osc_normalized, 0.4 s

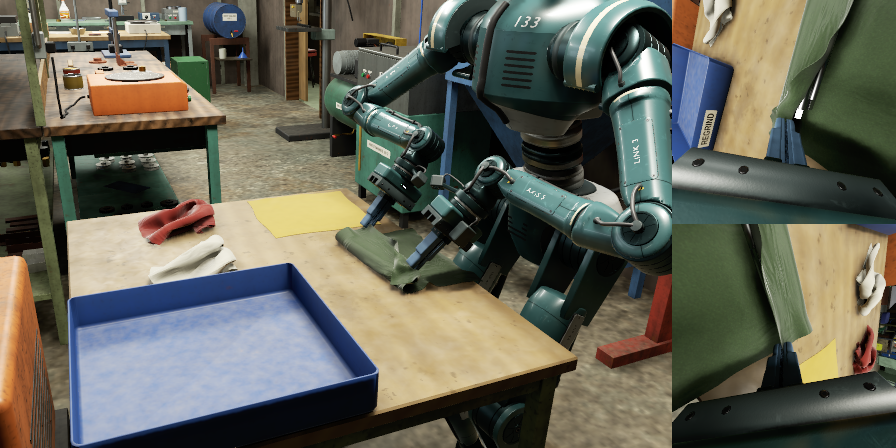R 321 -131 36, 64 0 -77, 77 1 64, 2. L 334 92 44, 65 -16 -75, -76 -13 -63, 1. Base. Camera 873 958 518, -37 -85 -37, -92 40 2

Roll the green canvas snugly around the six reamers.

[0.000, 0.000, 0.000, 0.000, 0.000, 0.000, 1.00, 0.001, -0.002, -0.001, 0.000, 0.000, 0.000, 0.79, 0.000, 0.000, 0.000]
